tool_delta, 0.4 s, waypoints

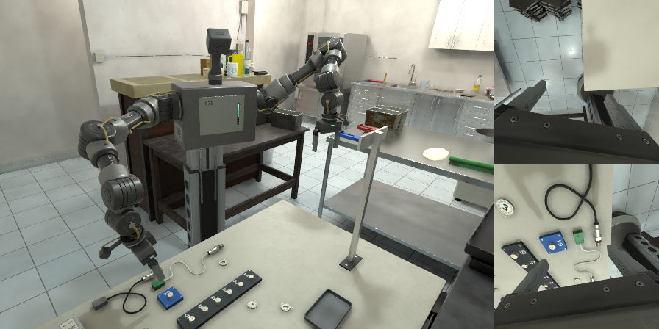R -273 662 715, 22 95 21, -68 0 73, 110. L 364 435 1234, 0 100 0, -89 0 -46, 110. Base. Camera 766, 1 40 92, 100 -4 0

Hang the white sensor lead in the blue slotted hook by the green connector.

R505503520500500500450 L500500500 B500500500
